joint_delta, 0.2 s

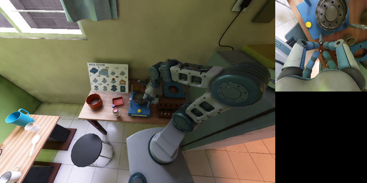R joints 56 -84 -14 135 0 58 109, 362 -22 199, 0 0 -100, 17 -99 0, 24, tips 0 -22 157, 22 0 157, 0 22 157, -22 0 157. Torso joints 483. Base. Head -11 52. Camera 14 149 771, 60 -12 -79, -19 -98 0

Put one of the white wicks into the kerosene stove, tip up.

R545494476568499456407502t500498501i501500500m500500500r499500500 B500500500 E501500
